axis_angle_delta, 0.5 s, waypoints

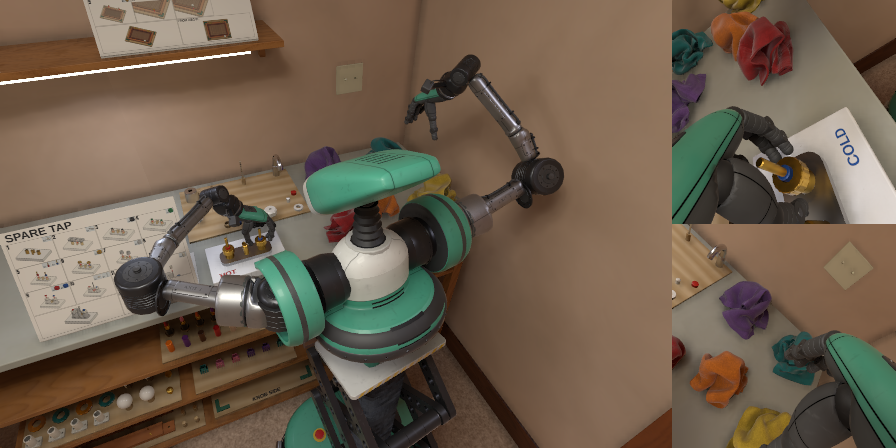R 331 -371 388, 0 0 -100, 100 0 0, 96, tips 15 -12 123, 21 106 124, 4 106 125, -13 107 122, -28 104 102. L 455 126 79, -1 2 -100, 1 100 2, 44, tips 15 -17 124, 23 -77 126, 6 -76 125, -10 -40 61, -22 -40 55. Base. Camera -436 380 920, 65 -39 -66, -51 -86 0

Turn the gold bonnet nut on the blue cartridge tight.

right position: 0.0 0.0 0.0; thumb: 0.0 0.0 0.0
left position: -0.1 -0.1 0.0; rotation: 0.00 -0.02 1.00 55.7; gripper: 4.3; thumb: 0.0 0.0 0.0; index: 0.0 0.1 0.0; middle: 0.0 0.0 0.0; ring: 0.0 0.0 0.5; little: 0.0 0.0 0.3
base: 0.0 0.0 0.0
